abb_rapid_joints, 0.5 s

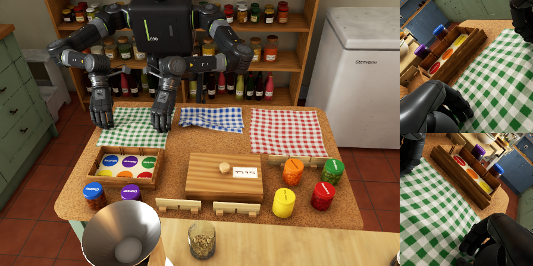R joints 87 33 -74 92 54 -71 45, 620 -107 874, 4 1 -100, 97 24 4, 9, tips 16 37 122, 21 60 124, 4 63 124, -13 61 122, -27 63 109. L joints 86 29 -71 88 54 -72 40, 626 88 875, 3 -1 -100, -96 29 -3, 22, tips 14 -26 124, 21 -62 125, 4 -64 125, -13 -62 122, -28 -64 109. Torso joints 191. Base. Camera 1470 339 1590, -75 -10 -66, -10 99 -3
T_ROB_R: MoveAbsJ [87.5,33.2,-73.8,91.9,53.7,-71.3,45.0], vmax, fine, tool0;
T_ROB_R: g_MoveTo 9.5;
T_ROB_R: Set_thumb [15.9,37.2,122.1];
T_ROB_R: Set_index [20.7,60.0,123.5];
T_ROB_R: Set_middle [3.9,63.3,124.1];
T_ROB_R: Set_ring [-12.8,61.0,121.7];
T_ROB_R: Set_little [-27.4,62.7,109.3];
T_ROB_L: MoveAbsJ [86.1,29.4,-70.7,88.3,53.9,-72.3,40.2], vmax, fine, tool0;
T_ROB_L: g_MoveTo 22.3;
T_ROB_L: Set_thumb [14.3,-25.9,124.1];
T_ROB_L: Set_index [21.1,-62.5,124.9];
T_ROB_L: Set_middle [4.1,-64.0,125.3];
T_ROB_L: Set_ring [-12.5,-62.1,122.0];
T_ROB_L: Set_little [-27.7,-63.8,109.4];
Set_torso [191.1];
Set_base [0.0,0.0,0.0];

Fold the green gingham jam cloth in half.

T_ROB_R: MoveAbsJ [87.2,33.2,-73.9,91.7,53.5,-71.1,45.0], vmax, fine, tool0;
T_ROB_R: g_MoveTo 9.1;
T_ROB_R: Set_thumb [15.5,36.2,122.8];
T_ROB_R: Set_index [20.7,60.5,124.6];
T_ROB_R: Set_middle [3.9,62.3,124.0];
T_ROB_R: Set_ring [-12.8,58.7,121.7];
T_ROB_R: Set_little [-27.5,60.3,109.3];
T_ROB_L: MoveAbsJ [85.7,29.5,-70.9,88.3,53.4,-71.6,40.2], vmax, fine, tool0;
T_ROB_L: g_MoveTo 0.0;
T_ROB_L: Set_thumb [16.4,-42.8,120.1];
T_ROB_L: Set_index [20.9,-55.0,122.7];
T_ROB_L: Set_middle [4.0,-58.1,123.4];
T_ROB_L: Set_ring [-12.6,-56.8,122.1];
T_ROB_L: Set_little [-27.8,-58.9,109.5];
Set_base [0.1,0.1,0.0];
